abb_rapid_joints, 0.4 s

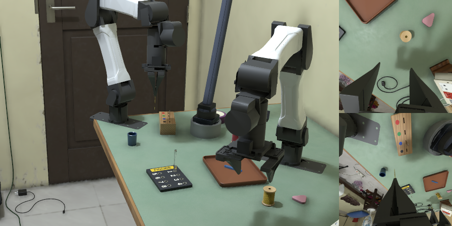R joints 74 -23 116 76 100 42, 112 -129 147, 23 13 -97, -50 86 0, 0. L joints 1 23 79 77 91 -1, 395 298 110, 2 2 -100, 3 100 2, 75. Camera 1442 607 668, -83 -43 -36, -47 88 3
T_ROB_R: MoveAbsJ [73.6,-23.2,116.0,76.3,100.5,42.4], vmax, fine, tool0;
T_ROB_R: g_MoveTo 0.4;
T_ROB_L: MoveAbsJ [1.1,22.8,79.4,76.9,91.2,-0.7], vmax, fine, tool0;
T_ROB_L: g_MoveTo 75.0;

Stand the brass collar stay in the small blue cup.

T_ROB_R: MoveAbsJ [50.2,-21.3,116.7,70.5,95.0,19.7], vmax, fine, tool0;
T_ROB_R: g_MoveTo 0.0;
